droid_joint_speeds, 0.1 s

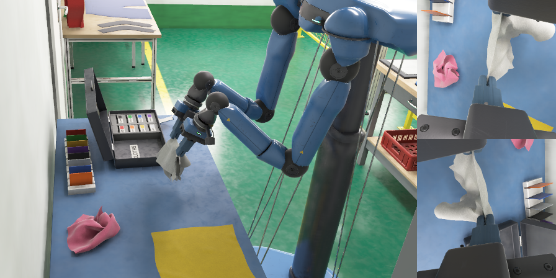R joints -15 2 126 1 -99 -77, 493 -97 214, 46 15 -88, 88 2 47, 2. L joints -29 6 121 -7 -98 -64, 491 16 215, 47 -13 -87, -88 -2 -47, 2. Torso joints 745. Base. Camera 792 1426 1102, -23 -83 -50, -97 23 8

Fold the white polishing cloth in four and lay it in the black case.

[0.20, -0.06, 0.00, 0.32, 0.02, -0.53, 1.00, -0.31, -0.04, 0.00, -0.35, -0.17, 0.62, 1.00, 0.000, 0.000, 0.000, 0.00]
